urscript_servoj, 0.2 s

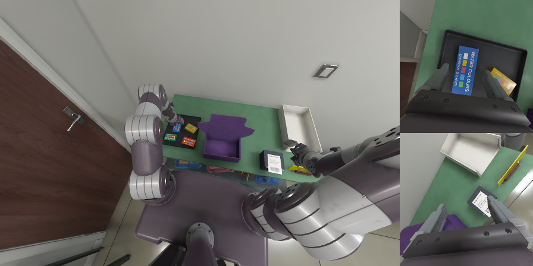R joints 43 -5 34 133 -50 -26 -124, 356 -358 1128, 62 -12 -77, -59 -73 -36, 94. L joints 17 52 31 79 140 8 30, 542 319 900, 42 4 -91, 10 -99 0, 80. Torso joints 844. Base. Camera 10 16 1705, 51 12 -85, 23 -97 0
servoj([0.7439, -0.0902, 0.5985, 2.3228, -0.8677, -0.4531, -2.1665]) # right
rq_move(0) # right
servoj([0.3033, 0.9111, 0.5352, 1.3743, 2.4354, 0.1350, 0.5218]) # left
rq_move(38) # left
set_torso([0.844])
set_base([0.000, 0.000, 0.0000])

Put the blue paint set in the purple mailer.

servoj([0.3044, 0.9132, 0.5658, 1.3418, 2.4575, 0.1379, 0.4988]) # left
set_base([0.000, 0.000, -0.0001])
